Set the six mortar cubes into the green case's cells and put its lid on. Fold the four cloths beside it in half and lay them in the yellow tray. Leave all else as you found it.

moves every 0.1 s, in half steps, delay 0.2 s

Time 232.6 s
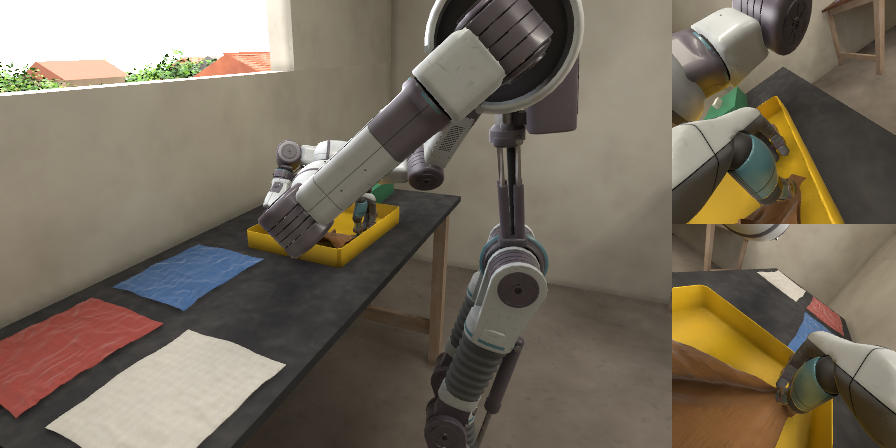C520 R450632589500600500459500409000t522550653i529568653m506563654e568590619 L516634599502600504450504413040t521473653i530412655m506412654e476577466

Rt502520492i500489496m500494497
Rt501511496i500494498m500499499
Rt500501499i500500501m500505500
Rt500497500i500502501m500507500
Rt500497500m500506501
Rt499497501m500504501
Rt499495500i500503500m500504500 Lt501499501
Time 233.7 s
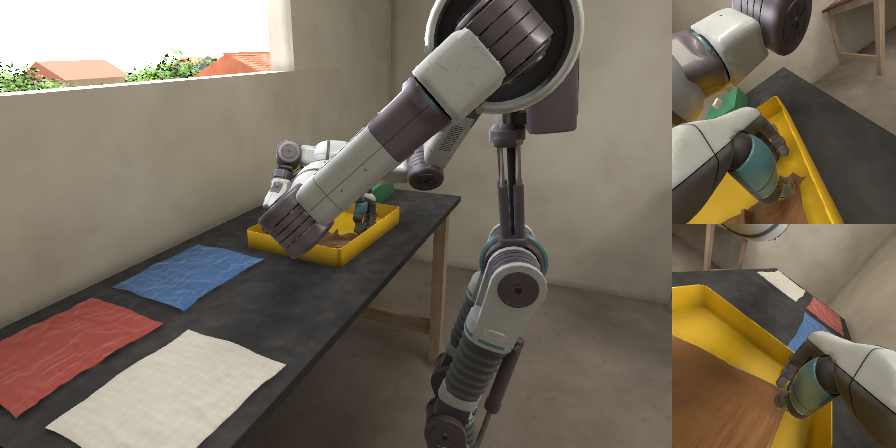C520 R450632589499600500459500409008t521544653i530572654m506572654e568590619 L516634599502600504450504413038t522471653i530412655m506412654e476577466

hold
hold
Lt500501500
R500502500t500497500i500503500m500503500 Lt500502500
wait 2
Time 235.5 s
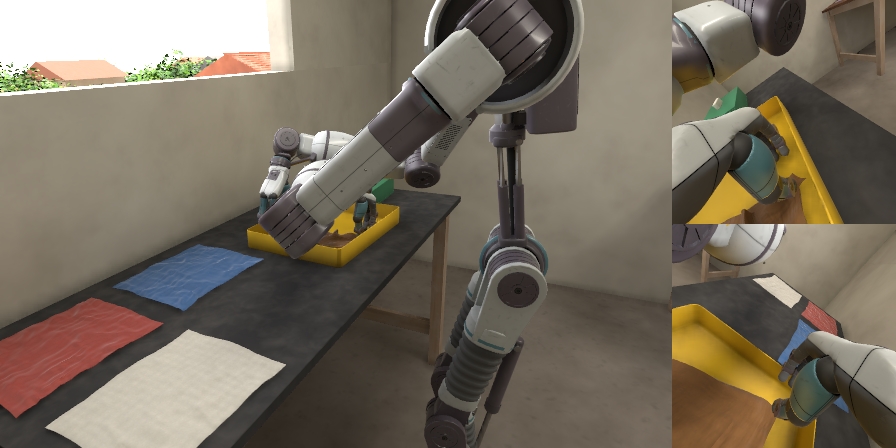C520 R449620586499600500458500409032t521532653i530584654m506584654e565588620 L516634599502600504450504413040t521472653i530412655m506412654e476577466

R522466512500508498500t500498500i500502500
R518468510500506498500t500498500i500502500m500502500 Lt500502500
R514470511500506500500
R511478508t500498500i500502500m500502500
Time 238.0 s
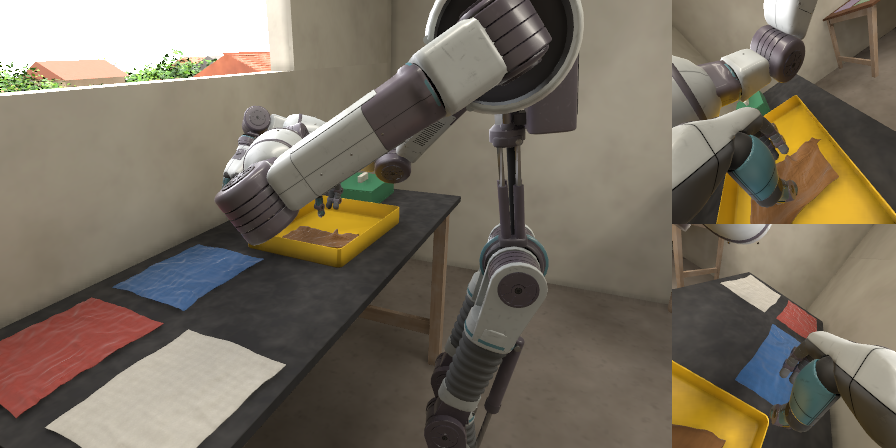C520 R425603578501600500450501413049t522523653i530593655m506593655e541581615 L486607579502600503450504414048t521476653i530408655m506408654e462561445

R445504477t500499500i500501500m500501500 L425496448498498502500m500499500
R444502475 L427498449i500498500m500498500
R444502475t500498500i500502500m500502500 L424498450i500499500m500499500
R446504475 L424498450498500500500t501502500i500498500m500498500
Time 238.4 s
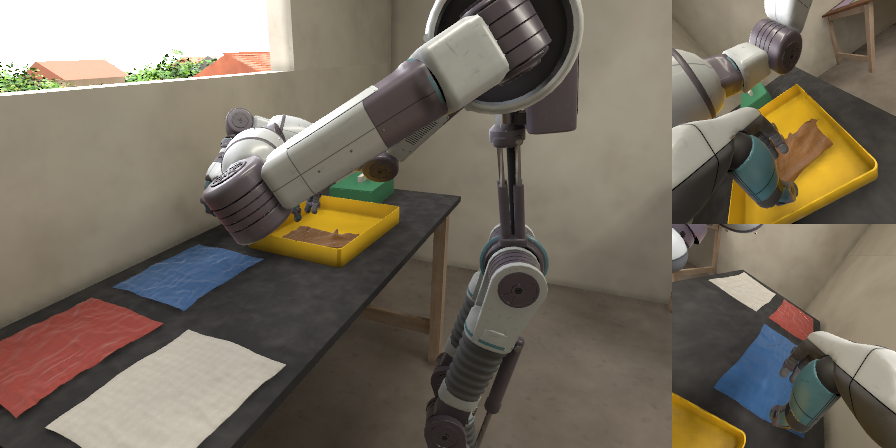C520 R413604573501600500450501413051t521522653i530594655m506594655e530579609 L470606568501600502450502413051t521478653i530407655m506406654e460557436

R446504475 L426498451496500501500m500499500
R446504475t500499500i500501500 L426498451i500498500m500499500
R446504475t500499500i500501500m500501500 L426502451t500501500e495480473
R446508475 L428508449t500502500m500499500e497482473
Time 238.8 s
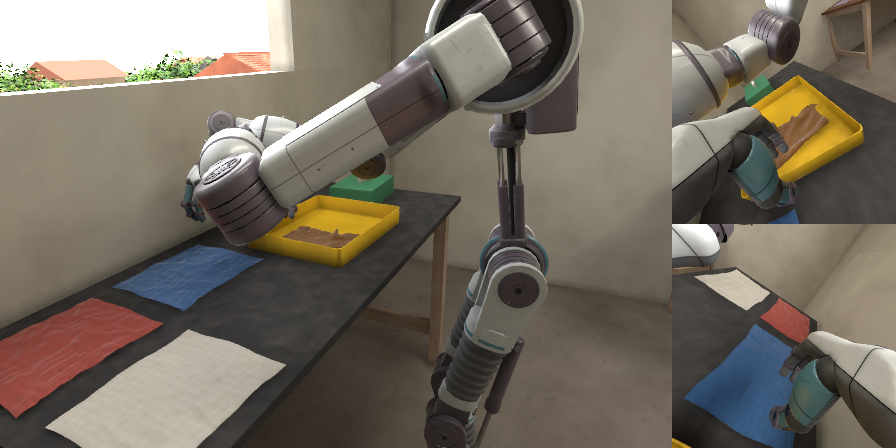C520 R401605567501600501451501413054t521521653i530595655m505596655e520574603 L454606557500600500450501413054t522479653i530405655m506404655e459553428

R448512475t500498500i500501500m500501500 L428514449
R448516475i500501500 L428520449i500499500m500499500
R450524474i500501500m500501500 L428522449m500499500
R452526474500502500500i500501500 L428520449t500501500i500499500m500499500
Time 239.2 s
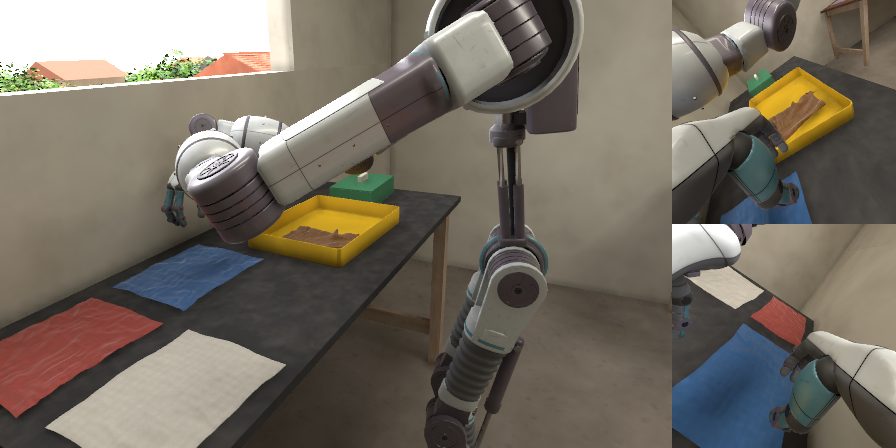C520 R389607562501600501451501413057t521520653i530596655m505596655e510568595 L438608547500600500450500413057t521481653i530404655m506404655e459550422

R452524474t500499500i500501500m500501500 L430520452i500499500m500499500
R458522477i500501500 L437520457m500499500
R465520481 L448516463
R476516489 L463510472498500502500
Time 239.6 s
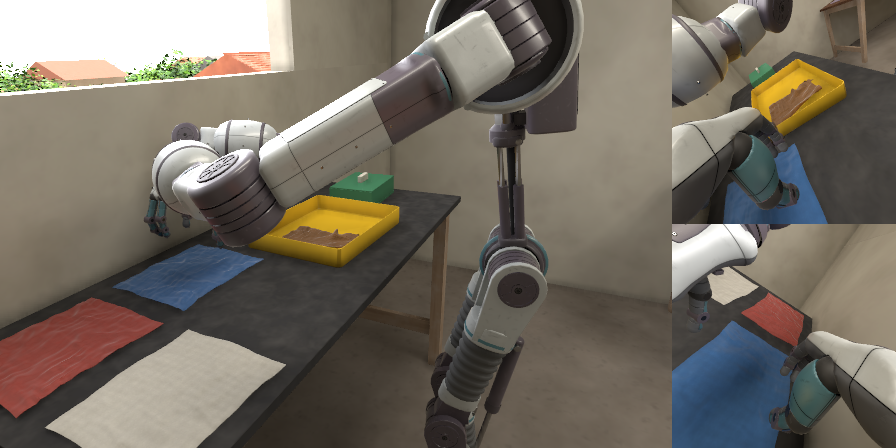C520 R379612557501600500450501413058t521519653i530597655m505597655e500562586 L423612536501600500450501413059t521482653i530403655m506403655e460550419

R483510493 L475506483e496490499
L487504493
R498500498
L502502500
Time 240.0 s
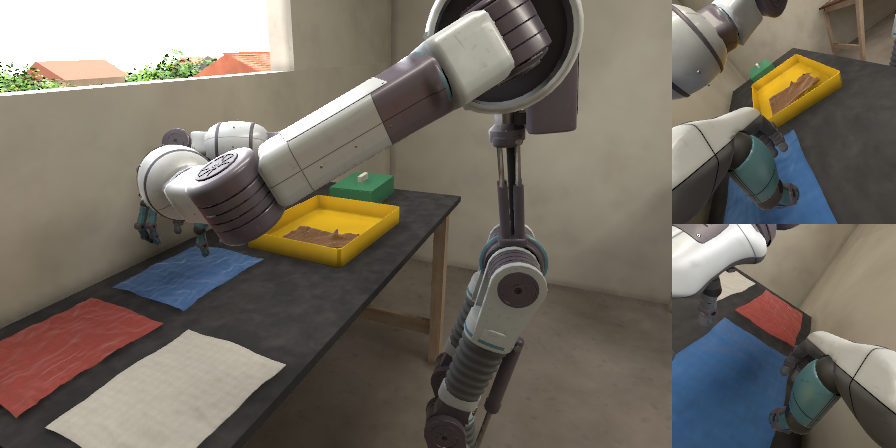C520 R374615555501600501450501413059t521518653i530598655m505598655e495556581 L415614531500600500450500413059t521482653i530403655m506402655e459550418

hold
hold
hold
R498500500
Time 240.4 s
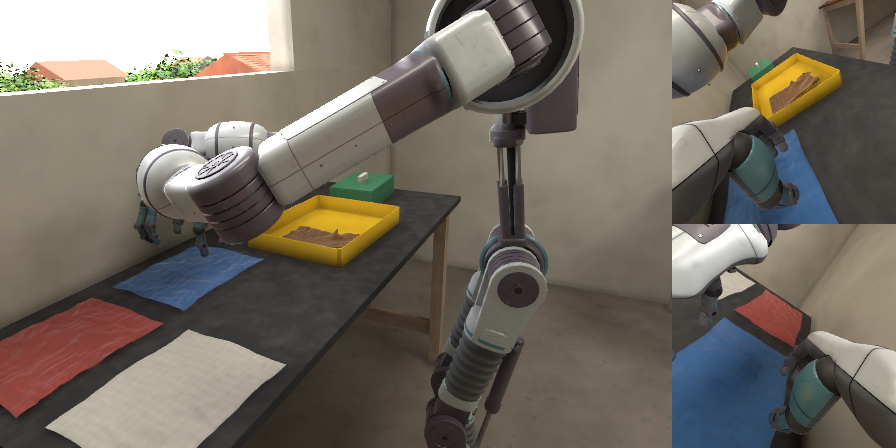C520 R374615554501600501450501413059t521518653i530598655m505598655e495556580 L415615531500600499450499413059t521482653i530403655m506402655e459549418

hold
R498500500
hold
hold
hold
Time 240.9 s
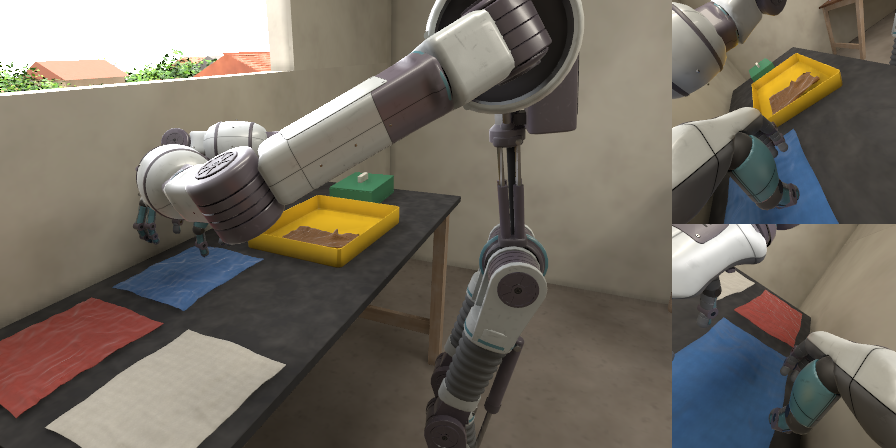C520 R374615554501600501450501413059t521518653i530598655m505598655e494556580 L415614531500600499450499413059t521482653i530403655m506402655e459549418

R498510500 L498510498
R498524500 L499522496
R497538495 L497538493
R495546495500500502500 L494546491500502500500
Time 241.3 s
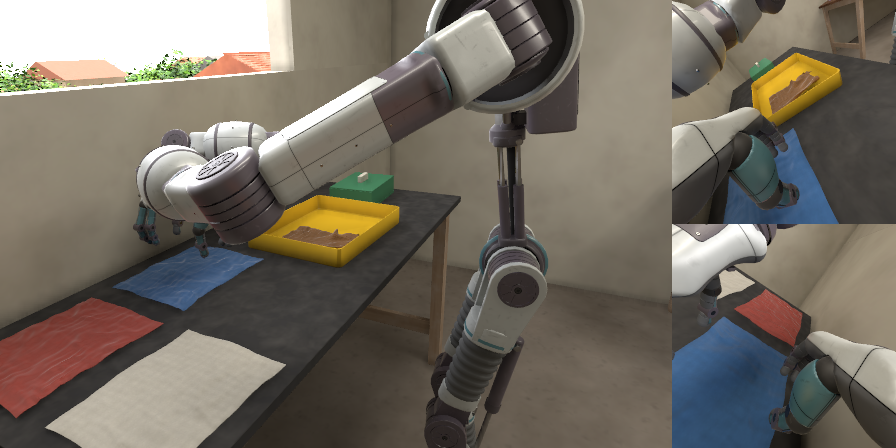C520 R374617554501600501450501413059t521518653i530598655m505598655e494555580 L415616530500600499450499413059t521482653i530403655m506402655e459549418

R495548495 L494552491
R497550495 L495552493
R496544497 L497544495500500502500
R498536500 L498536498
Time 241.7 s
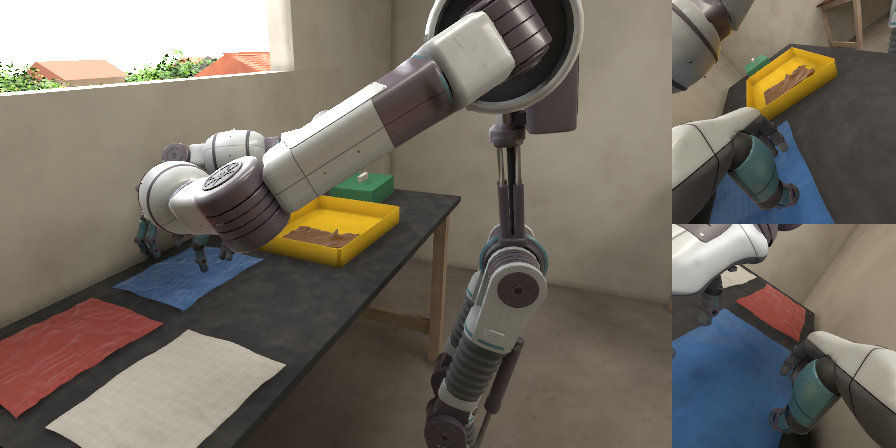C520 R373627553500600500450500413059t521518653i530598655m505598655e493555576 L414626529500600499449500414059t521482653i530403655m506402655e461553420

R500526498 L500528500e501504506
R502520500500502500500 L500520500
R500510500 L500508500
L502504500
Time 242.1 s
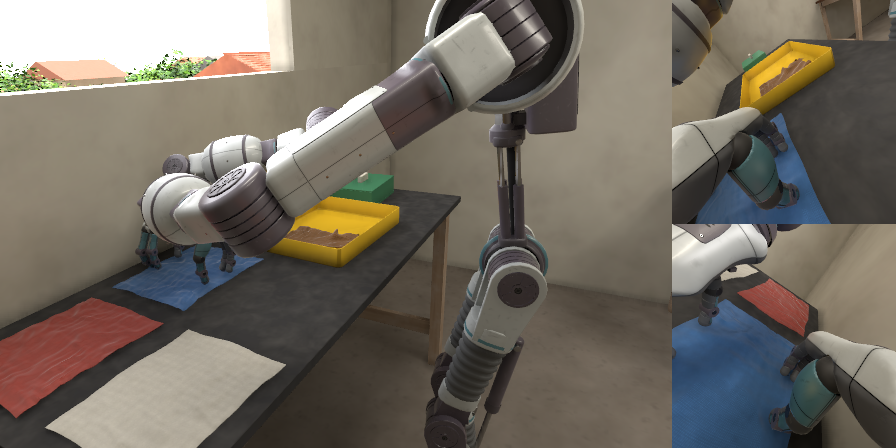C520 R373634553500600500450500413059t521518653i530598655m505598655e490552572 L413633528500600499449499414059t521482653i530403655m506402655e462556422

hold
hold
hold
hold
R500502502
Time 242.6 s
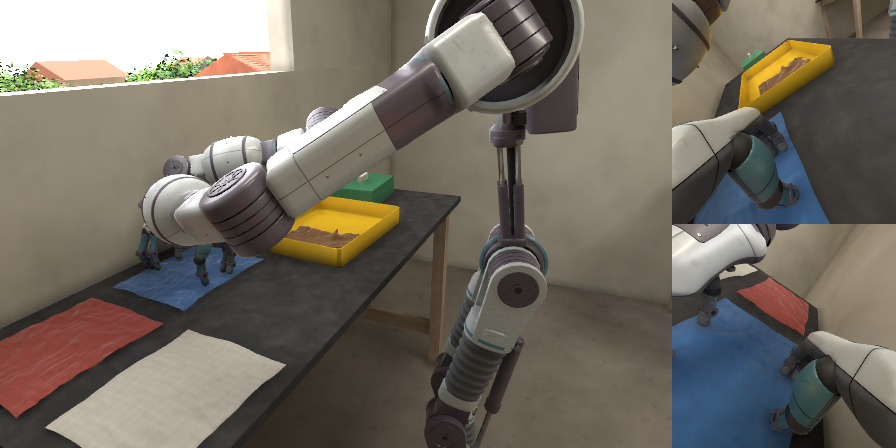C520 R373634553500600500449500414059t521518653i530598655m505598655e490552572 L414634528499600499449499414059t521482653i530403655m506402655e462556422

R500504500 L500504500
R500506500 L500506500
R500508498 L500508500
R498508500 L498506500
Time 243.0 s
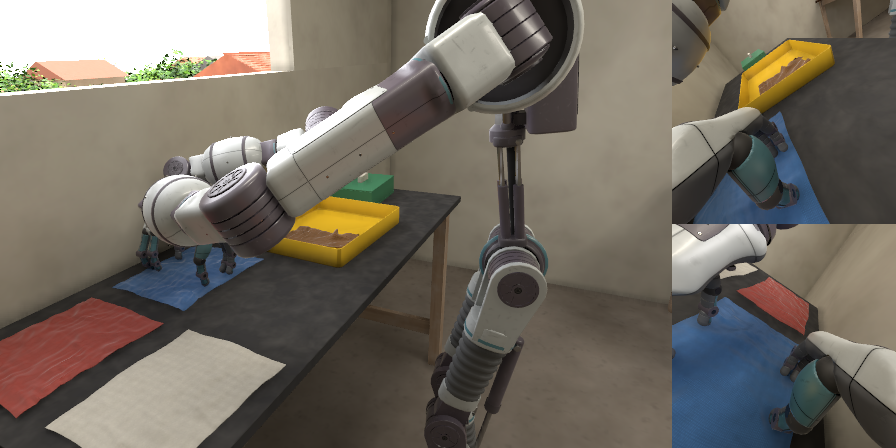C520 R373635553500600500449500414059t521518653i530598655m505598655e490552571 L414634528499600499449499414059t521482653i530403655m506402655e462556422

R498508500 L500506500
R498506500 L500506500
R500508500m500501500 L500508500i499499500
R500508502
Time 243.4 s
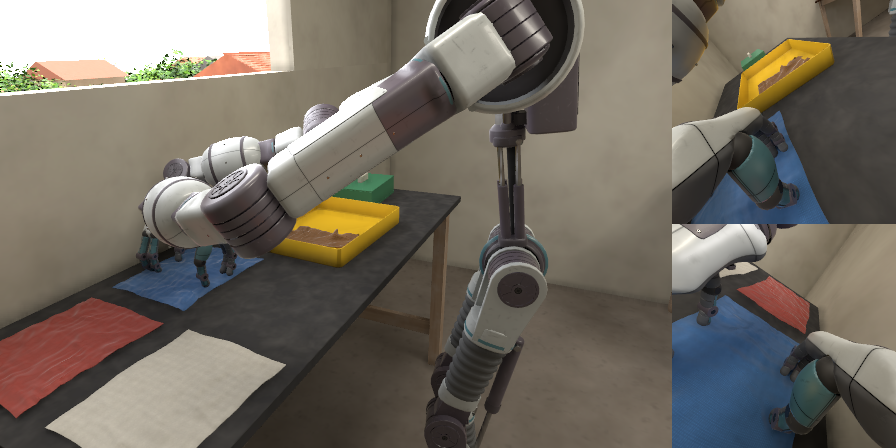C520 R373636553500600500449500414059t521518653i530598655m506597654e488550570 L414635528499600500449499414059t521482653i530403655m506402655e463557422

hold
R500510502m501502500
L498506500i500498500
R500508502
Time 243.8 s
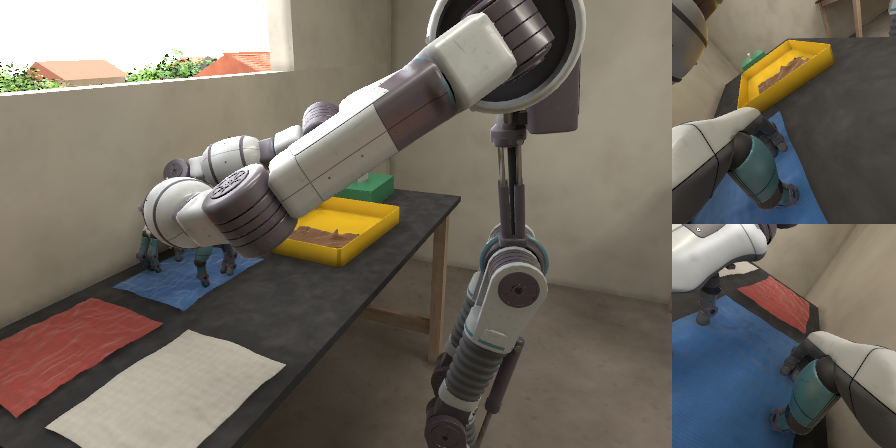C520 R373636553500600500449500414059t521518653i530598655m506597654e488549569 L414636528500600500449500414059t521482653i530403655m506402655e463557423

Rt501500501
Rm500502501 Li500497500
Ri499501500
hold
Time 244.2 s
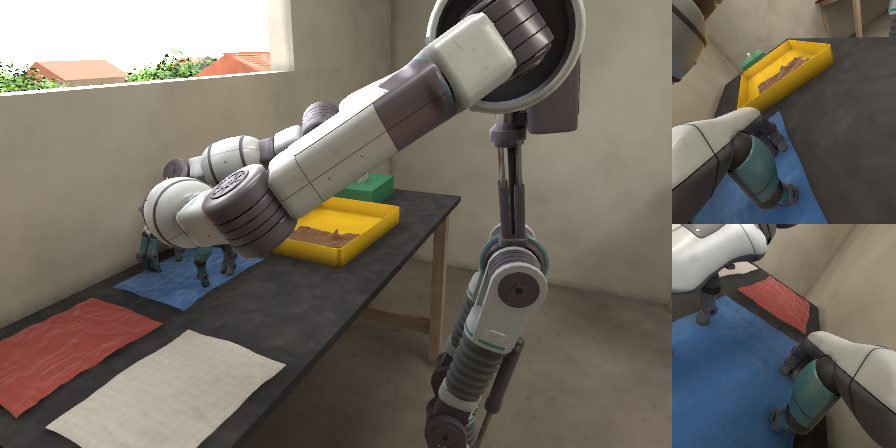C520 R373636553500600501449500414059t521518653i530598654m506598654e488549569 L414636528500600500449500414059t521482653i530403654m506402655e463557423

Rt501499500
R500508500500500498500m499502500 Lt501501500m501500500
R500506500502500498500m499503501
Ri501500500
Li500497500
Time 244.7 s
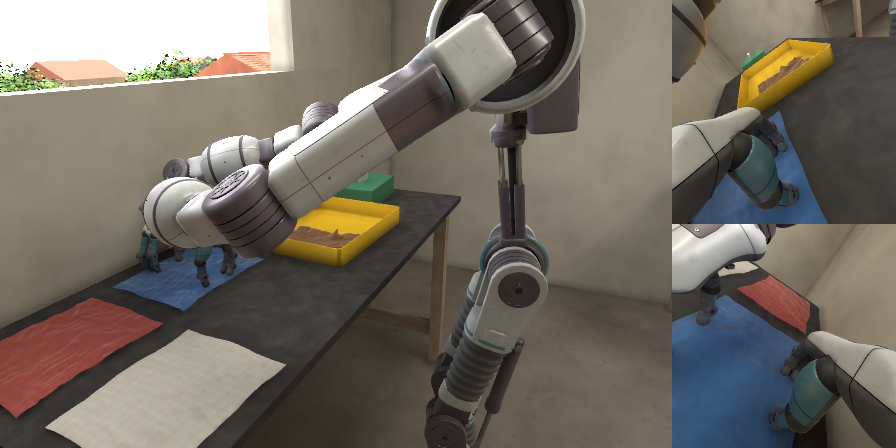C520 R373636553500600501449501414059t521518653i529598654m506598654e487548569 L414636528500600500449500414059t521482653i530403654m506402654e463557422

hold
Rt499500500 Li500497501
hold
hold
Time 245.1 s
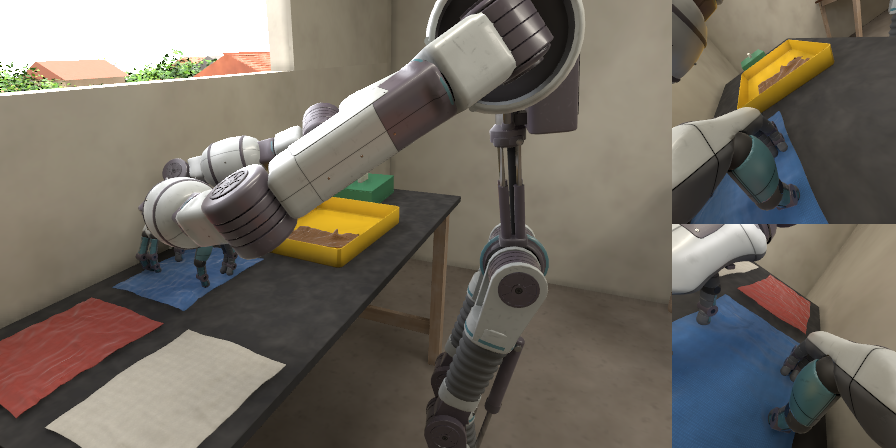C520 R372636553500600502449501414060t522518654i530598654m506597654e488549569 L414636528500600500449500414060t522483653i530402654m506402654e463557422

Rt500504500i500497501m500498501 Lt500496500i500502500m499503500
R502508502t500505500i500495500m500496500 Lt500495500i500505500m499505500
Rt500505500m500495500 Li500505500
R502510502t500505500i500494500m500495500 Lt500496500i500505500m500505500
Ri500499500m500495500 Lt500496500i500506500m500505500
Rt500505500m500495500 L498508498m500505500
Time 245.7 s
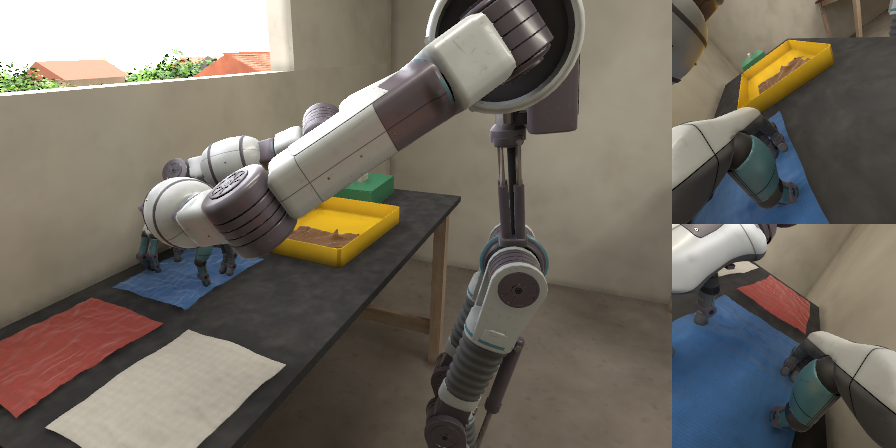C520 R372636553500600501449501414054t521521654i530597655m506594655e488549569 L414635529500600500449500414054t522479653i530404655m506406654e463557422

Rt500505500m500495500 Lt499496500i500501500m500505500
Rm500495500 Lt499496500m500505500
Rt500506500i500499500m500494500 L497510495t500496500m500505500
Lt500496500m500505500
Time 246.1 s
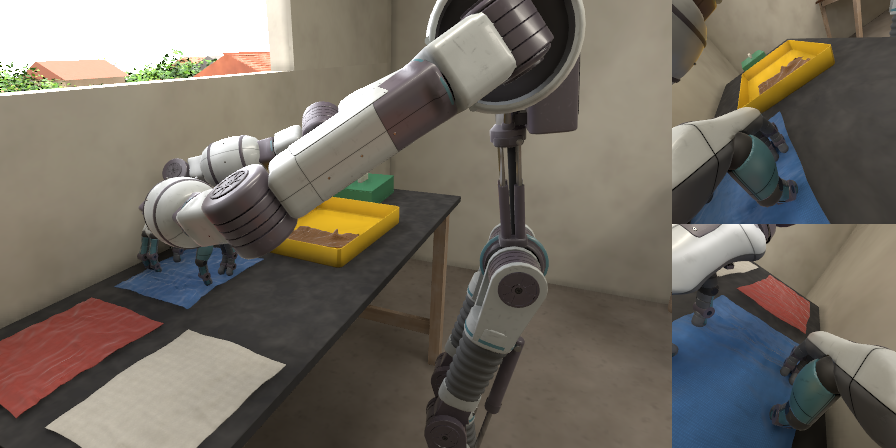C520 R372636553500600502449501414050t521523654i530597655m506589655e488548569 L414635529500600500449500414047t522476653i530405655m506411654e463557423

R502510502t500507499m500499499 L498508498t500495500m500505500
Rt500507499 Lt500495500m500505500
Rt500503499 Lt500495500m500505500
Rt500509498i500493499m500496499 Lt500494500i500502500m500505500
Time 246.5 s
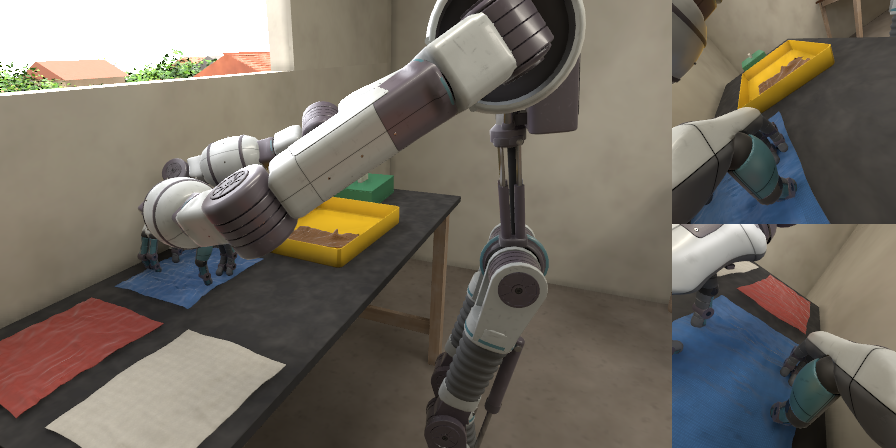C520 R372636553500600502449502414045t522527654i530596655m506587655e488548569 L414635528500600500449500414041t521472654i530403655m506418654e463557422

Rt501516496i500487498m500493498 Lt500494500m500505500
Rt502522494i500483497m500491498 Lt500498499m500505500
Rt502517495i500484497 Lm500505500
R498502502500500500500t499489503i500504501m500503502 L498502502500500500500i500502499m500505500
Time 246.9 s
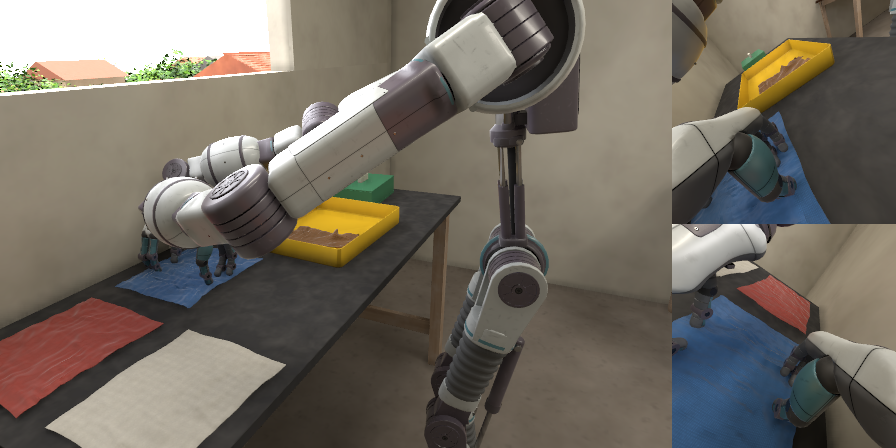C520 R372636553500600501449501414037t522533653i530596655m506585654e488549569 L414635528500600500449500414036t521470654i530403655m506424655e463557422

Rt498486505m500502502 Lm500505500
Rt498490505m500499502 Lm500505500
R502502498 Lt500501500m500505500
Rt500503500m500496500 L502502498m500505500
